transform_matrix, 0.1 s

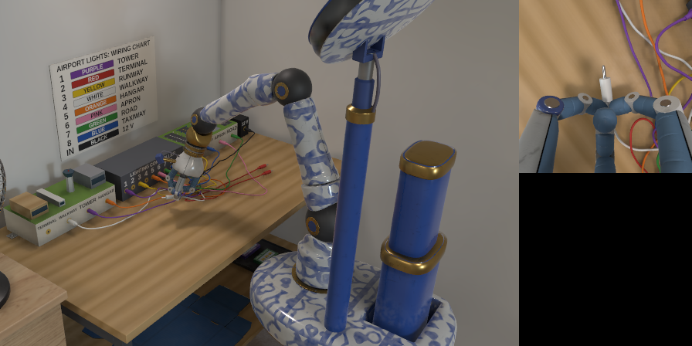R 534 28 55, 17 28 -95, 43 -89 -18, 10, tips 0 -6 131, 10 8 131, 18 -11 95. Base. Camera -516 1185 960, 49 -74 -46, -82 -57 4
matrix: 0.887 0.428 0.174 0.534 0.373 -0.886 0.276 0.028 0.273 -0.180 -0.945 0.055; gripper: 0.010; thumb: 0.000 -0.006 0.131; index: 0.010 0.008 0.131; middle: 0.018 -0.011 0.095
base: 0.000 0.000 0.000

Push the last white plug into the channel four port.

matrix: 0.954 0.077 0.291 0.566 0.018 -0.980 0.200 0.011 0.301 -0.185 -0.935 0.060; gripper: 0.000; thumb: 0.000 -0.003 0.128; index: 0.007 0.004 0.129
